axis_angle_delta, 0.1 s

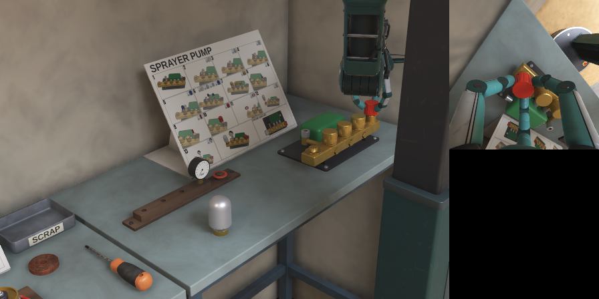R 315 -399 99, -1 1 -100, -30 95 1, 34, tips 0 -28 151, 21 12 152, -21 12 151. Base. Camera -556 896 707, 68 -59 -44, -67 -74 -3

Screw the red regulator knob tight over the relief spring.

position: 0.1 -0.1 0.1; rotation: -0.18 -0.10 -0.98 4.6; gripper: 1.7; thumb: 0.0 2.0 -0.9; index: -2.5 -1.5 -1.5; middle: 2.5 -1.4 -1.4
base: 0.0 0.0 0.0
